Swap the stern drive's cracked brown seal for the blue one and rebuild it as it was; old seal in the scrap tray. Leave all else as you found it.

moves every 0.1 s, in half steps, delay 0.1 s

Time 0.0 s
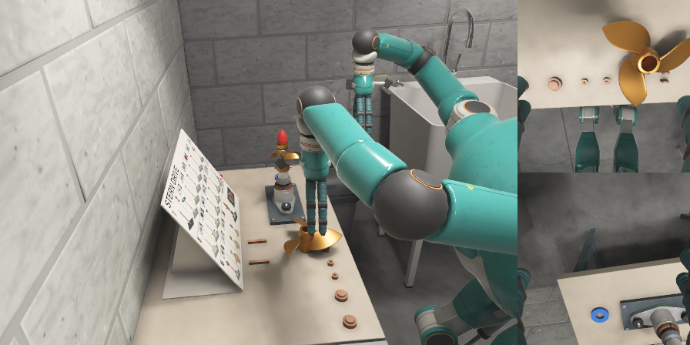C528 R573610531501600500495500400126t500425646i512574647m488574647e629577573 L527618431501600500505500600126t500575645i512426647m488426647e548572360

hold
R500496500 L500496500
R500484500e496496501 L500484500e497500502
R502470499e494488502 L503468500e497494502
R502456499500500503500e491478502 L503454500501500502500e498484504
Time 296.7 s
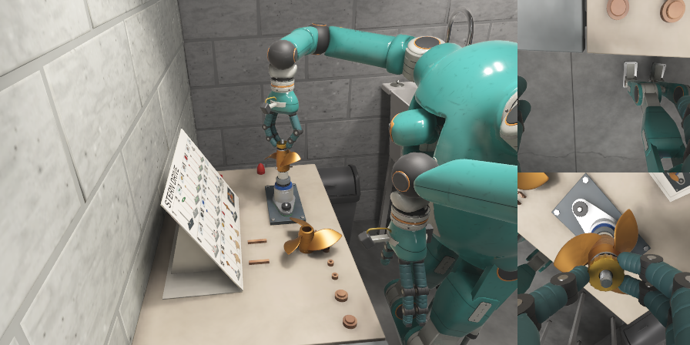C528 R514610500499600500428499569023t500480645i512520646m488520646e545554568 L560633387501600500495500600126t500575645i512426647m488426647e602556328

R500502503499616498500
R501502502500600500500
R501502502500574500500t500519492i500485494m500484494
R501502502500540500500t500520492
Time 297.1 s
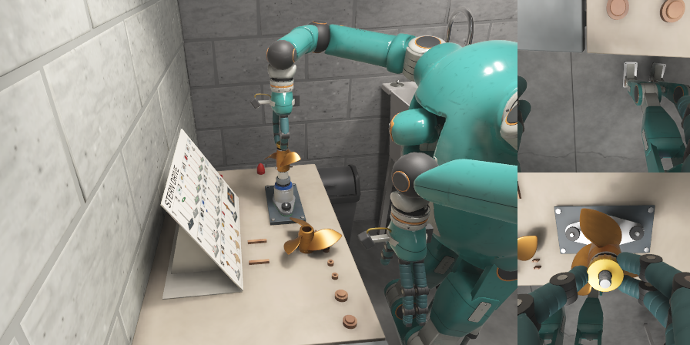C528 R513610500499600500497500600023t500479645i512519646m488519646e545553568 L560633387501600500495500600126t500575645i512426647m488426647e602556328

R501500502499514498500m500483494
hold
hold
R501502502500496500500t500515494i500489496m500488496
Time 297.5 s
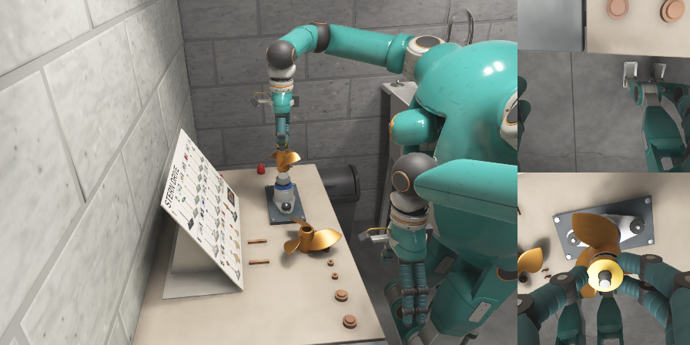C528 R513610500500600500509500600023t500479645i512519646m488519646e545553568 L560633387501600500495500600126t500575645i512426647m488426647e602556328

R501502502501490502500t500505498i500496499m500496499
R503500500501474502500t500499500i500501500m500501500
R503500500502452499500t500498500i500502500m500502500
R503502500502420499500t500498500i500503500m500503500e500500500
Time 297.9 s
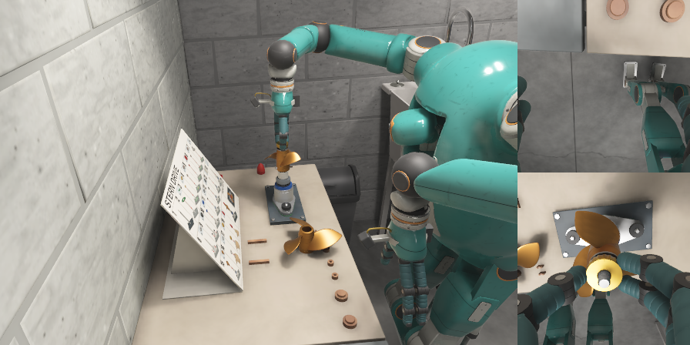C528 R513610500499600500496500600026t500477645i512520646m488520646e545553568 L560633387501600500495500600126t500575645i512426647m488426647e602556328

R503502500501392502500t500497500i500504500m500505500
R501500502501382502500t500496500i500505500
R501500502503380500500t500497500m500504500
R500498500503380500500
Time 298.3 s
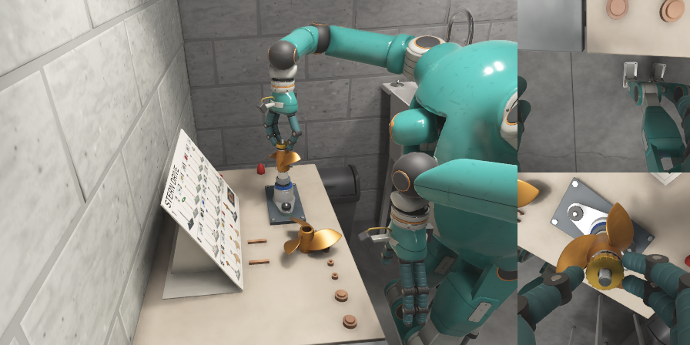C528 R514610501499600500427499569034t500473645i512525646m488525646e545554568 L560633387501600500495500600126t500575645i512426647m488426647e602556328

R500500500502378499500
R498500501502380499500e501502502
R500500503501378502500
R500500503501380502500
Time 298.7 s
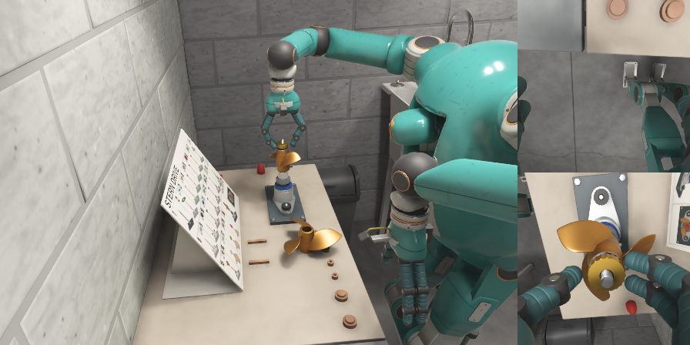C528 R514610501500600500401500486037t500473645i512526646m488526646e544556568 L560633387501600500495500600126t500575645i512426647m488426647e602556328

R501502502503380500500
R498500501503378500500
R498500501503378500500e500502500
R498500501502380499500
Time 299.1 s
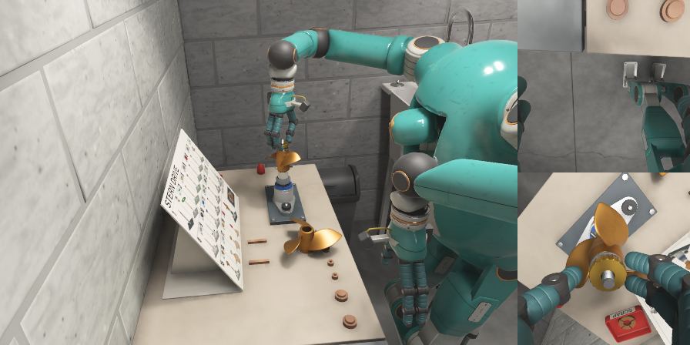C528 R514610501500600500448500414037t500472645i512526646m488526646e545557569 L560633387501600500495500600126t500575645i512426647m488426647e602556328

R499498498500380500500
R499500498500380500500
R497500500501378502500e499502498
R498502501503378500500
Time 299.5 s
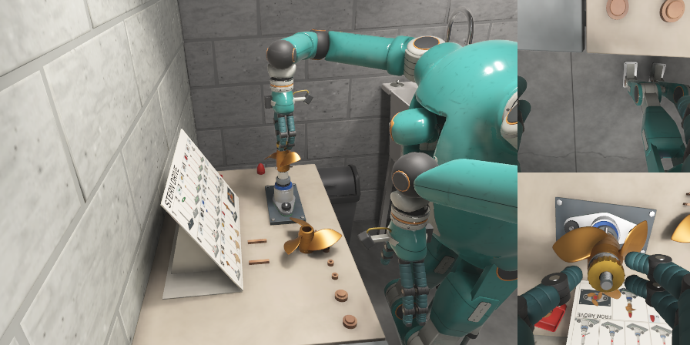C528 R513610501500600500533500406037t500472645i512526646m488526646e545558569 L560633387501600500495500600126t500575645i512426647m488426647e602556328

R500500500503380500500
R500500497503380500500
R499500498501378502500
R499500498501380502500e500500500
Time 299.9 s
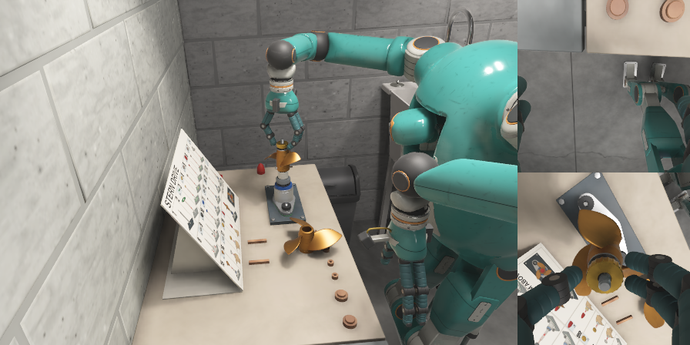C528 R513610501500600500594500466037t500472645i512526646m488526646e544560568 L560633387501600500495500600126t500575645i512426647m488426647e602556328

R500500500501380502500
R500500497501380502500
R500500497503382500500
R502500499503400500500
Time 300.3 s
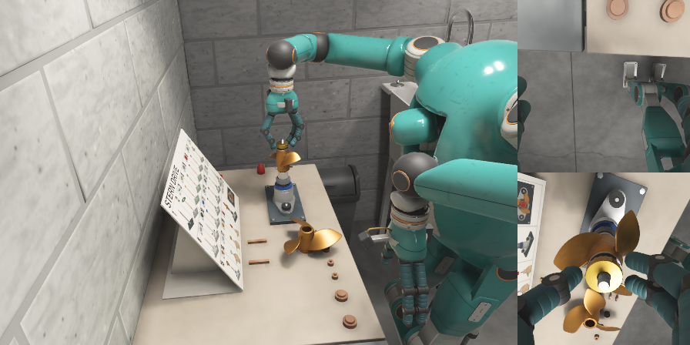C528 R513610500499600500586500552037t500472645i512526646m488526646e544560568 L560633387501600500495500600126t500575645i512426647m488426647e602556328

R500500500500426500500
R500500500500458500500
hold
hold
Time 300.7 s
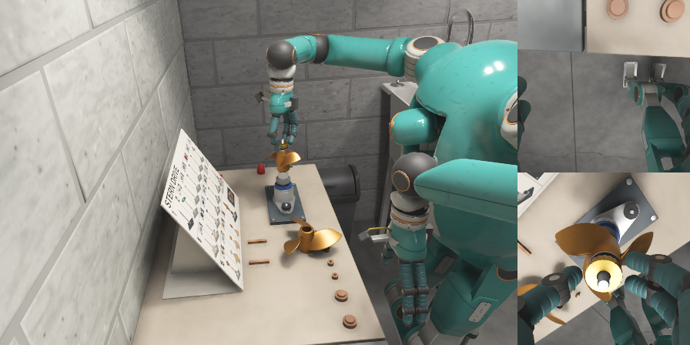C528 R513610500500600500554500584037t500472645i512526646m488526646e544561568 L560633387501600500495500600126t500575645i512426647m488426647e602556328

hold
R500500500500504500500t500505500i500496500m500496500
R500500500500506500500
R500500500500506500500t500505500m500496500
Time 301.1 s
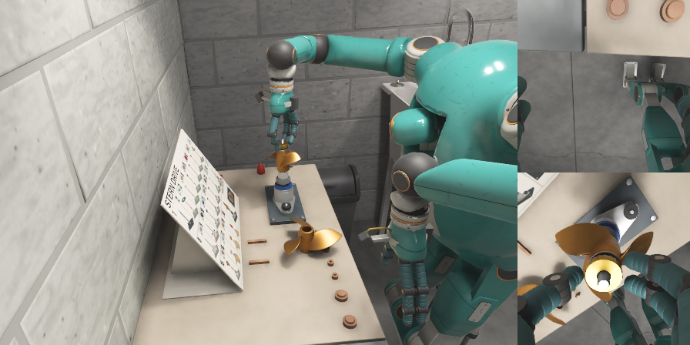C528 R513610500500600500555500583033t500475645i512525646m488525646e544561568 L560633387501600500495500600126t500575645i512426647m488426647e602556328

R500500500500508500500t500502500i500496500m500496500e501492502
R501502502500526500500t500499500i500496501m500496501
R501500502500548500500t500499500m500496501
R500500503499580498500t500505498i500498499m500498499
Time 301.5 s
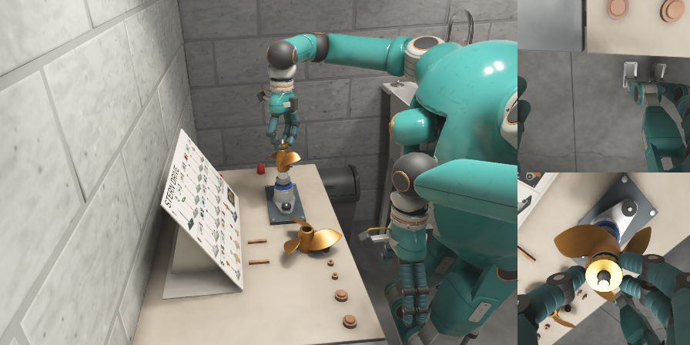C528 R513610500499600500567500575028t500476646i512520647m488520647e544560568 L560633387501600500495500600126t500575645i512426647m488426647e602556328

R498500501497604500500t500515496i500493497m500493497
R498502501497618500500t500521492i500489495m500488495
R501500502499620498500i500488496m500487495e501490502
R502500503499620498500t500520492i500487495m500485494
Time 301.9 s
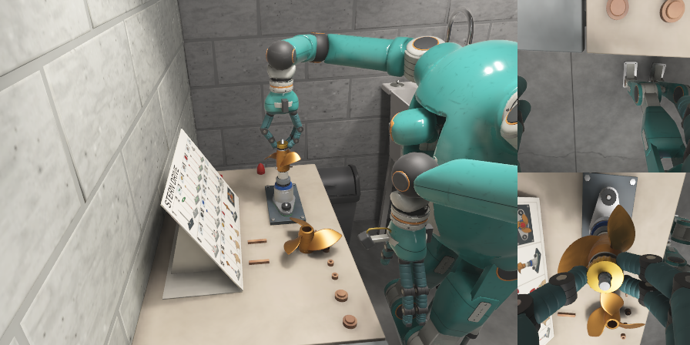C528 R513610501500600500600500508023t500479645i512519646m488520646e544561568 L560633387501600500495500600126t500575645i512426647m488426647e602556328

R502500503499622498500
R502500503498620501500t500519492
R501500502500622500500
R501500502499622498500e501490502
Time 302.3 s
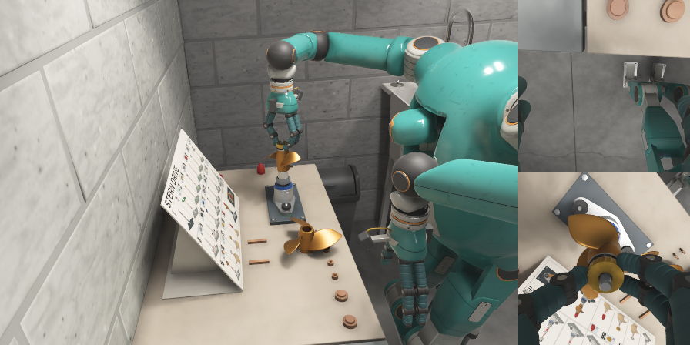C528 R513611501499600500569501428022t500480645i512518646m488520646e544559568 L560633387501600500495500600126t500575645i512426647m488426647e602556328

R501500502497620500500
R502500503497620500500
R501498502499620498500
R503500500499620498500
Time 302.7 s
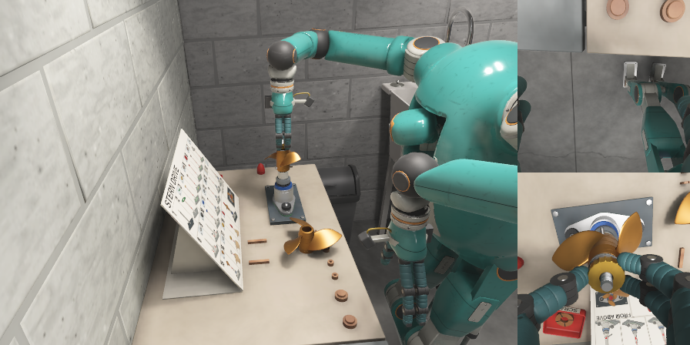C528 R514611501500600500489500401022t500480644i512519646m488520646e544558569 L560633387501600500495500600126t500575645i512426647m488426647e602556328

R503500500498622501500e501488502
R501498502498622501500
R501498502499622498500
R501500502499622498500
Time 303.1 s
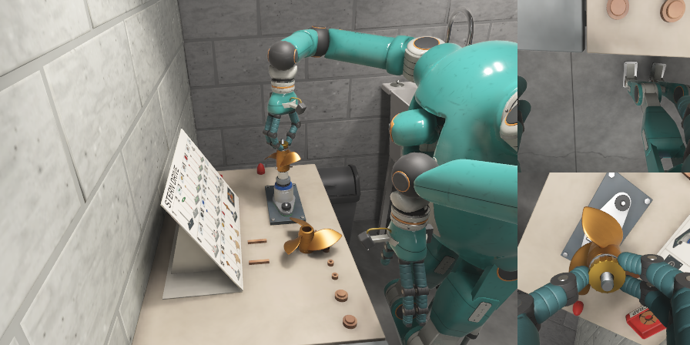C528 R514611501500600500416500446022t500481644i512520646m488521646e544556569 L560633387501600500495500600126t500575645i512426647m488426647e602556328

R501500502497622500500
R501500502498620501500e503490500
R500500503499620498500
R500500503499622498500
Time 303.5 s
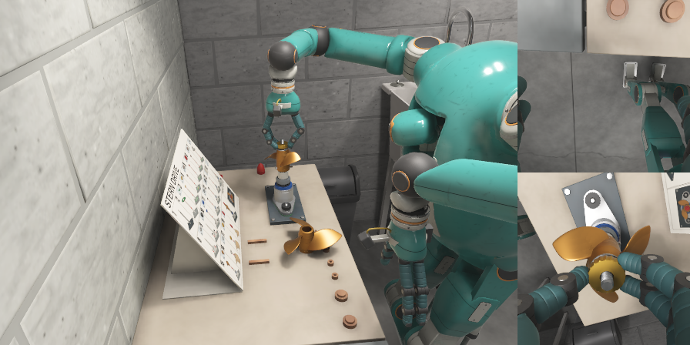C528 R514611500499600500405499531022t500481644i512520646m488520646e544556569 L560633387501600500495500600126t500575645i512426647m488426647e602556328

R500500503499622498500
R500500503499622498500e502488499
R501500504499616498500
R502500503500598500500
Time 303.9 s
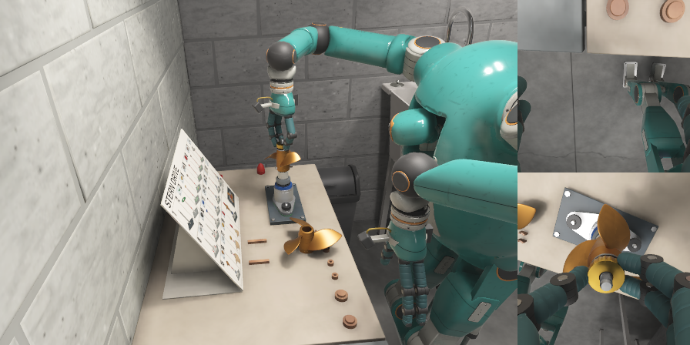C528 R513611500500600500464500593023t500480644i512519646m488520646e544554568 L560633387501600500495500600126t500575645i512426647m488426647e602556328

R502500503500574500500
R502500503500542500500
hold
hold
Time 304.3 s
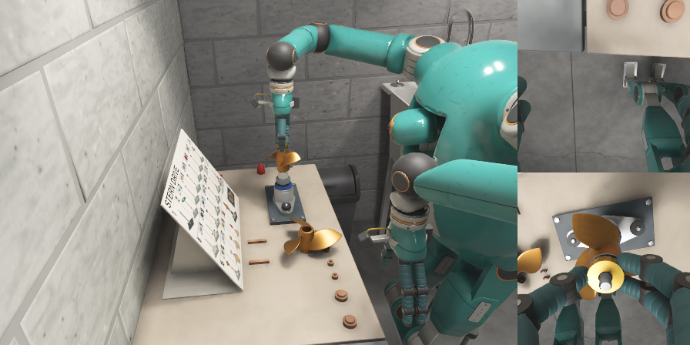C528 R513611500499600500508500600022t500480645i512519646m488520646e545553568 L560633387501600500495500600126t500575645i512426647m488426647e602556328

hold
R501500502500500500500
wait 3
R500500500500500500500
hold
hold
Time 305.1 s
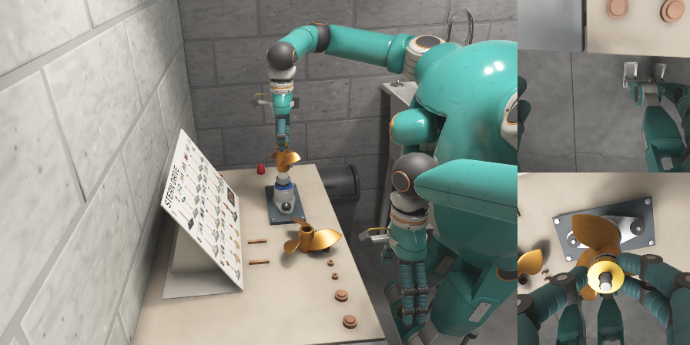C528 R513611500499600500509500600022t500480644i512519646m488520646e545553568 L560633387501600500495500600126t500575645i512426647m488426647e602556328

hold
R501500502500496500500t500513495i500491497m500489496
R504498502502490499500t500504499i500497499m500497499
R504498502502474499500t500499500i500501500m500501500
R504500502500452500500t500498500i500502500m500503500
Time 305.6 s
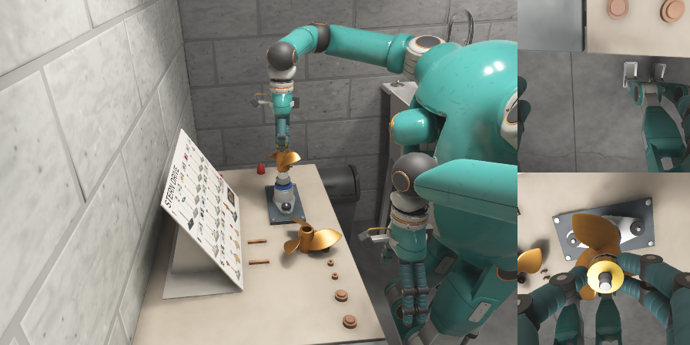C528 R513611500499600500506500600024t500479645i512519646m488520646e545553568 L560633387501600500495500600126t500575645i512426647m488426647e602556328

R504500502500422500500t500498500i500504500m500504500
R504500502503396500500t500498500
R503498500503386500500
R500500500502384499500e501502502
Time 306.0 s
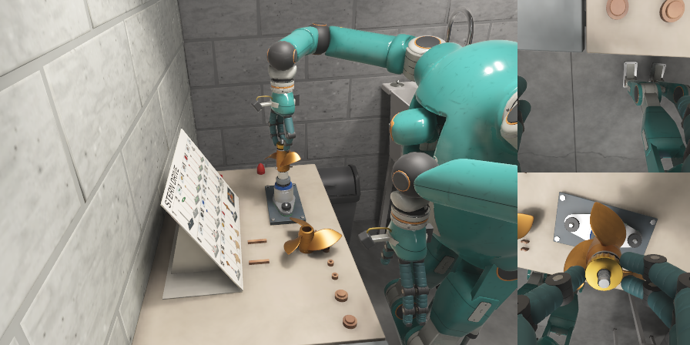C528 R514611501500600500455500589030t500476645i512523646m488523646e545555568 L560633387501600500495500600126t500575645i512426647m488426647e602556328

R500500500500384500500t500499500i500501500m500501500
R500498500501384502500
R501500502501382502500t500499500i500502500m500501500
R500500503503382500500t500499500
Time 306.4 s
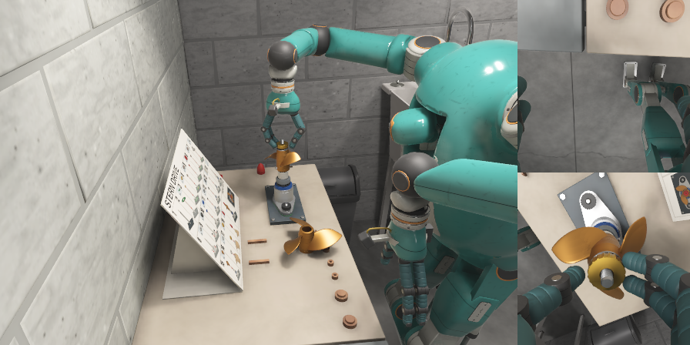C528 R514611501500600500403500524033t500475645i512524646m488525646e545556568 L560633387501600500495500600126t500575645i512426647m488426647e602556328

R500500503503384500500t500499500e500502500
R498500501502384499500t500499500m500501500
R498500501500384500500i500501501m500501501
R498500501501384502500
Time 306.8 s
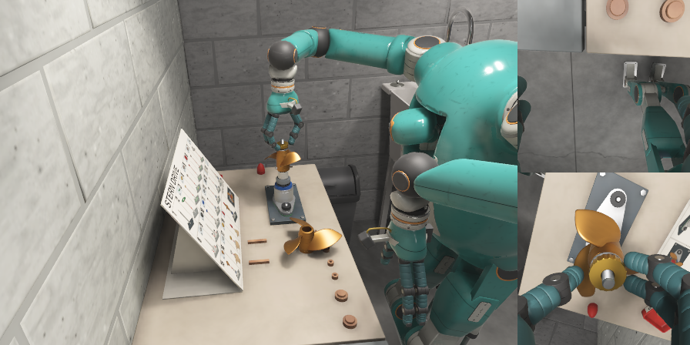C528 R514610501500600500418500442035t500474645i512525646m488525646e545557569 L560633387501600500495500600126t500575645i512426647m488426647e602556328

R498500501501382502500t500499500
R500500500503384500500e499500498
R500500500503382500500
R499498498503382500500
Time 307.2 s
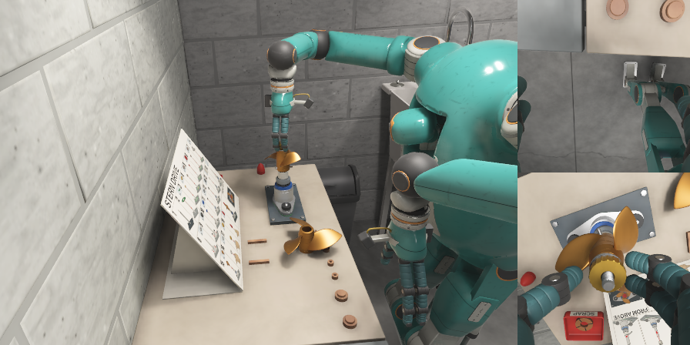C528 R514611501500600500490500401037t500473645i512526647m488526647e545558569 L560633387501600500495500600126t500575645i512426647m488426647e602556328

R497500500503384500500
R497500500501384502500
R499500498500384500500e500500500
R500500497502386499500
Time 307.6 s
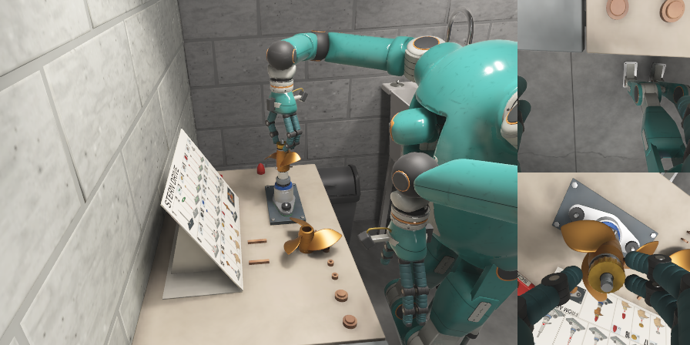C528 R513611501500600500569501427037t500472645i512526647m488526647e544560568 L560633387501600500495500600126t500575645i512426647m488426647e602556328

R499500498503404500500
R500500500501428502500
R500500500500460500500
R500500500500486500500
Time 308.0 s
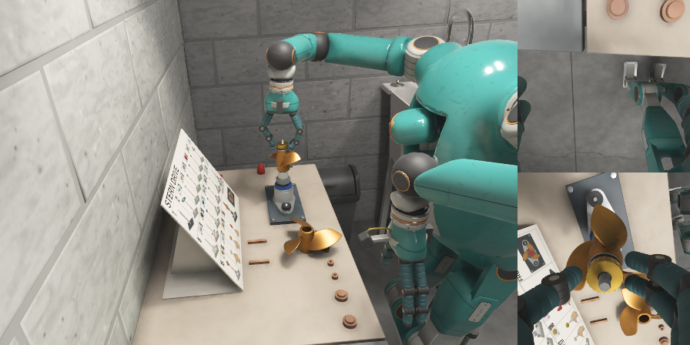C528 R513611501500600500599500489037t500472645i512526647m488526647e544560568 L560633387501600500495500600126t500575645i512426647m488426647e602556328

hold
hold
R500500500500502500500t500504500i500494500m500494500
R500500500500504500500
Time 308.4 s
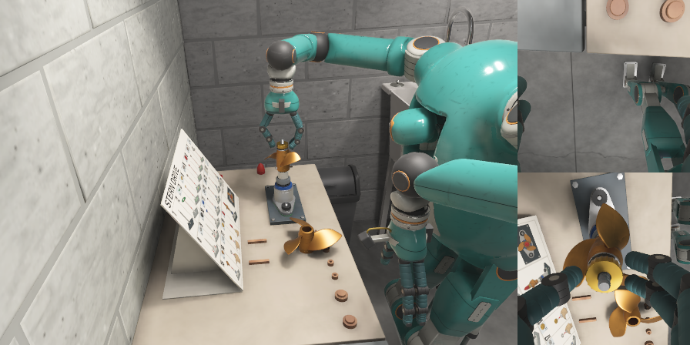C528 R513610501500600500600500495037t500472645i512526647m488526647e544560568 L560633387501600500495500600126t500575645i512426647m488426647e602556328

R500500500500506500500t500504501i500494500m500494500
R500500500500510500500t500504501i500495500m500496500
R501500502500524500500t500505500m500499500
R501500502500542500500t500508497i500494498m500492498
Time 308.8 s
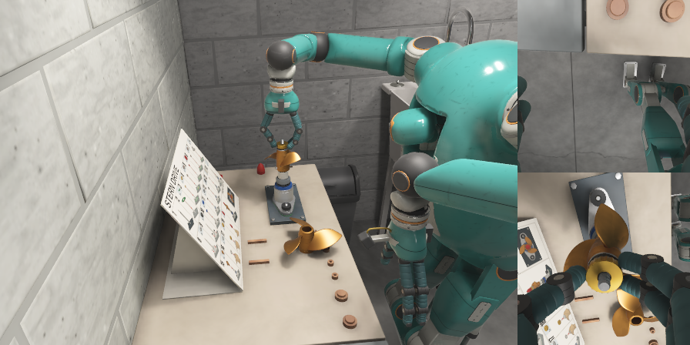C528 R513610501500600500600500490027t500477646i512520647m488521647e544560568 L560633387501600500495500600126t500575645i512426647m488426647e602556328

R501500502499570498500t500515493i500489495m500486495
R501500502497596500500t500516493i500488495e501492502
R500498503498606501500t500515494i500489496
R501498502500608500500t500516494i500488496m500485495
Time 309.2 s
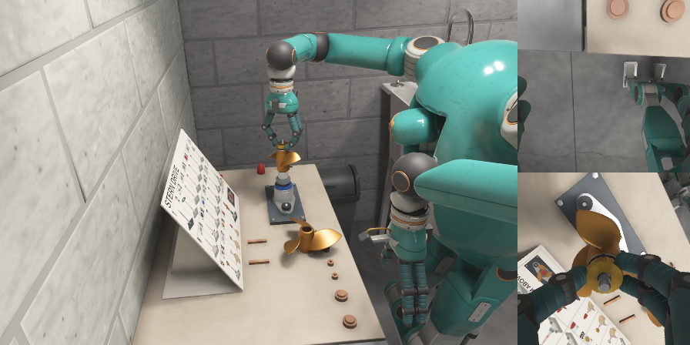C528 R513611501500600500588500453023t500479645i512518646m488520647e544560568 L560633387501600500495500600126t500575645i512426647m488426647e602556328

R500498503499610498500t500519493i500486495m500483494
R500498503497610500500t500520492i500485495m500481493e501490502
R500498503498610501500
R500498503500610500500m500482493
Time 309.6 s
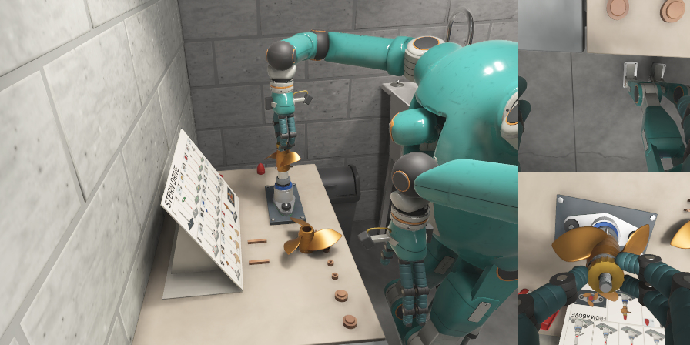C528 R514611501500600500519500402022t500480645i512518646m488520647e544558569 L560633387501600500495500600126t500575645i512426647m488426647e602556328

R500498503499610498500t500518493i500485495
R500498503499610498500t500517494m500482494
R500498503498610501500t500516494i500486495m500483494e503490500
R500498503500608500500
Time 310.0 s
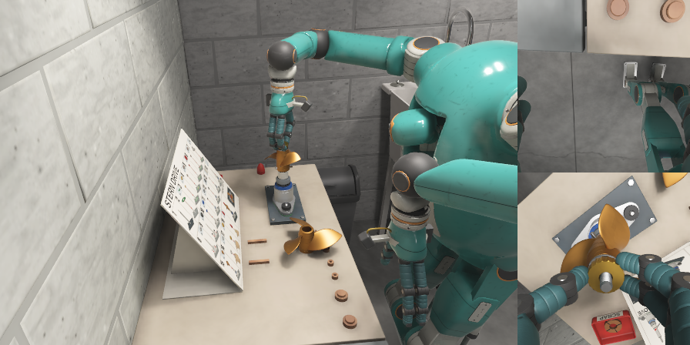C528 R514611501500600500442500419022t500480645i512519646m488520647e544558568 L560633386501600500495500600126t500575645i512426647m488426647e602556328

R501498504499610498500t500515494i500487495m500484494
R501498504499610498500i500487496
R501498504500610500500t500514495
R502498503500610500500m500485495e501488502
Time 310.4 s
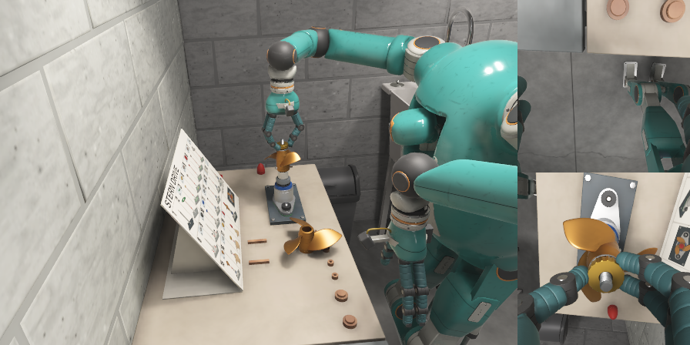C528 R514611500500600500401500485023t500480645i512519646m488520647e544557568 L560633386501600500495500600126t500575645i512426647m488426647e602556328

R502498503498610501500
R502500503497610500500t500513495i500488496
R502500503499608498500
R502500503499604498500i500489496m500486495
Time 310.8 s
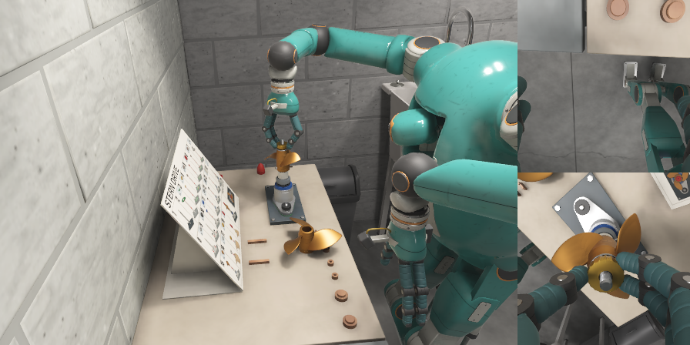C528 R513611500499600500420499560023t500479645i512518647m488520647e544555568 L560633387501600500495500600126t500575645i512426647m488426647e602556328

R502500503499576498500e503490500
R503500500500470500500
Ri500492497
hold
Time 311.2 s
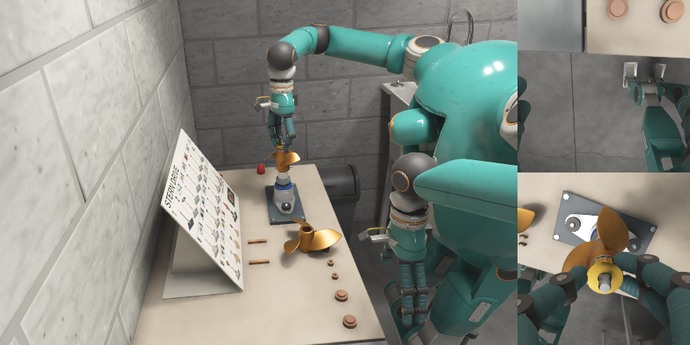C528 R513611500499600500446500584022t500479645i512517646m488520647e545554568 L560633387501600500495500600126t500575645i512426647m488426647e602556328

hold
hold
R503500500500508500500t500514495i500489496m500486495
R503500500500520500500t500515495
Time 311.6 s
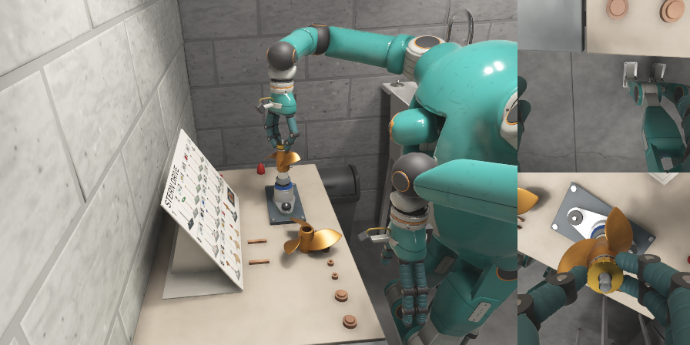C528 R513611500499600500439500579023t500479645i512518646m488520647e545555568 L560633387501600500495500600126t500575645i512426647m488426647e602556328

R503500500500524500500m500485495
R503500500500524500500
R504498502499524498500
R504500502499522498500
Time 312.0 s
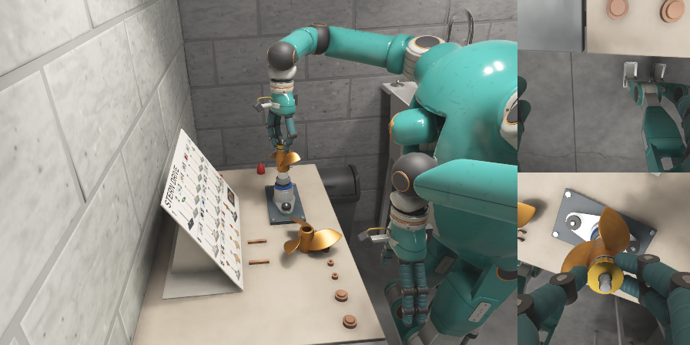C528 R513611500499600500452500588022t500479645i512517646m488520647e545554568 L560633387501600500495500600126t500575645i512426647m488426647e602556328

R503500500502514499500t500514495i500491497m500485495
hold
hold
R500500500500500500500t500513495i500493497m500486495
